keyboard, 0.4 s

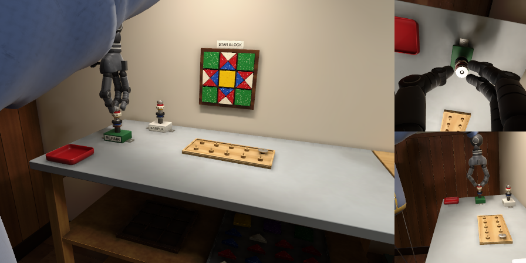R -277 205 900, 0 100 0, 21 0 98, 26, tips 0 -25 176, 15 24 178, -15 23 178. Camera 331, 1 31 95, 100 -3 0

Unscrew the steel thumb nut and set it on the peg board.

> w1 x2 thumb 0 2 0 index 0 -2 0 middle 0 -2 0
